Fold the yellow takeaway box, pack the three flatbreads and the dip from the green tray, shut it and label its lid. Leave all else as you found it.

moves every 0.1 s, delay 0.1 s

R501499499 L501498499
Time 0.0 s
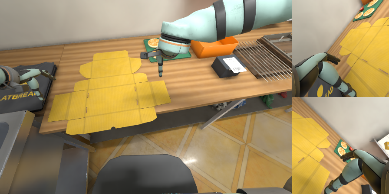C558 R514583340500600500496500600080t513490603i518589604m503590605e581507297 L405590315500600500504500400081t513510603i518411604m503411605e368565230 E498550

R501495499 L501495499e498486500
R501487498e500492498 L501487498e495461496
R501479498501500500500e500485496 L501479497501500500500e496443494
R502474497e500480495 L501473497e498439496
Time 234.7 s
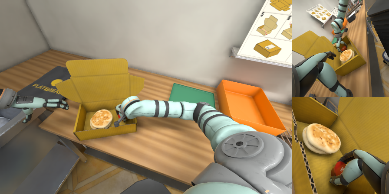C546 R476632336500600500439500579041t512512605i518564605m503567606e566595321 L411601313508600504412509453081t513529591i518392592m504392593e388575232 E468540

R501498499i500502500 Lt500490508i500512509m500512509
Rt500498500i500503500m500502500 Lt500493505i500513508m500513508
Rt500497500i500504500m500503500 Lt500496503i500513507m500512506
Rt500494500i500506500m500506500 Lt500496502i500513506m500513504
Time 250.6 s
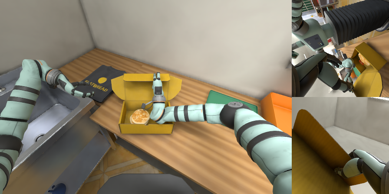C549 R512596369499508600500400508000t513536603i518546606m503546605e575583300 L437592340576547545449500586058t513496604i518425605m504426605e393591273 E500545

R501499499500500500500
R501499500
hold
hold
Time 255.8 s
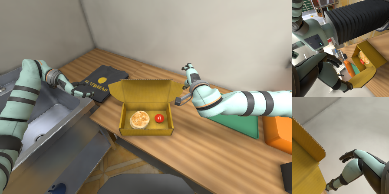C549 R542583349499574567499433574073t513496605i518582606m503583605e615555286 L437591340576547545449500586058t513496604i518425605m504426605e393591273 E500545

R501499498500499499500m500498500
R509500480507491495500t500504500i500497500m500495500
R519501458514482491500m500495500
R517502459513482492500i500497500m500495500e533500451
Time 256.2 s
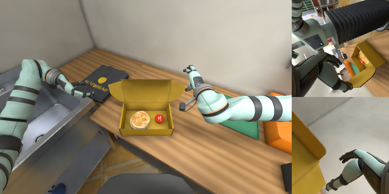C549 R547584341495567574485426566068t513499605i518580606m503579605e624553276 L437592339576547545449500586058t513496604i518425605m504426605e393591272 E500545

R509502474508488495500t500503499i500497499m500495500e521521460
R499503485504491497500t500503500i500497500e511551462
R501501489503493498500t500504500i500497500m500498500e504573450
R506500489504495498500t500505500i500497500m500498500e494578443
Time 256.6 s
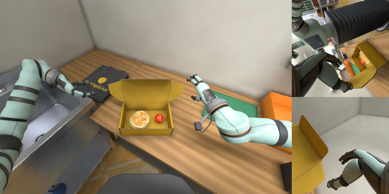C549 R547584333486562577471423557060t513503605i518576606m503575605e629572258 L437591340576547545449500586058t513496604i518425605m504426605e393591273 E500545

R510499488506496497500t499500500i499500500m500499500e482575442
R508500487505496497500t500504500i500498500m500498500e466576445
R509500488505496498500t500499500i499500500m500501500e451574448
R509500489505496498500i500499500m500501500e445562455
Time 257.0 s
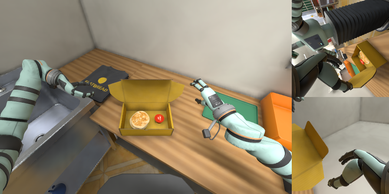C549 R551585329483558580464421550056t513506605i518574606m503573605e617603234 L437592340576547545449500586058t513496604i518425605m504426605e393591273 E500545

R509500486507494497500e455540460
R515500470513487493500e510484449
R524501453518480489500
R528502445520475487500
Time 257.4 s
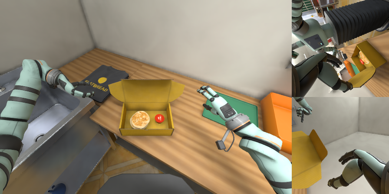C549 R558585316473545585449418527057t513504605i517574606m503575605e621596212 L437592340576547545449500586058t513496604i518425605m504426605e393591273 E500545

R526503446520474487500
R519505455519473487500
R514506466517473486500
R509506485515474485500
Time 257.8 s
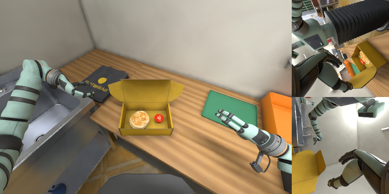C549 R567586297448529580432429482057t513504605i518574606m503575605e633560207 L437592340576547545449500586058t513496604i518425605m504426605e393591274 E500545

R504507504514476484500
R499508524513478484500
R496507540512480483500e505510562 Le500500501
R493507550511482482500e498525563
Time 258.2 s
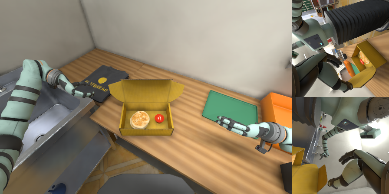C549 R566589305429528565431452446057t513504605i518574606m503575605e637559229 L437592340576548545449500586058t513496604i518425605m504426605e393591273 E500545

R490506554510483483500e492528565
R488506556510483483500
R488506557510483482500 L500500500
R486507555510485482500 L510505508500501499500
